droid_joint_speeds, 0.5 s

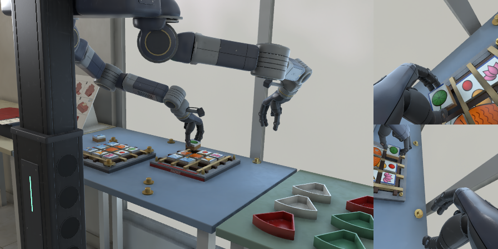R joints 49 81 -94 50 121 -64 -70, 605 -311 173, 0 0 -100, 49 87 0, 50, tips 15 14 125, 24 78 125, 7 79 126, -10 40 66, -21 39 60. L joints 8 59 -97 79 16 -77 84, 526 -22 73, 11 11 -99, -99 1 -11, 41, tips 15 -19 124, 23 -75 125, 6 -75 125, -10 -43 56, -22 -42 51. Torso joints 651. Base. Camera -691 -883 491, 78 58 -23, 60 -80 2

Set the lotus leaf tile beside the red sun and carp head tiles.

[0.00, 0.00, 0.00, -0.01, 0.00, 0.00, 0.00, 0.48, 0.000, 0.000, 0.000, 0.000, 0.000, 0.000, 0.000, 0.000, 0.000, 0.000, 0.000, 0.000, 0.000, 0.000, 0.000, -0.01, 0.00, 0.00, -0.02, 0.00, 0.01, 0.00, 0.73, 0.000, 0.000, 0.000, 0.000, 0.000, 0.000, 0.000, 0.000, 0.000, 0.000, 0.000, 0.000, 0.000, 0.000, 0.000, -0.001, 0.000, 0.000, 0.000]
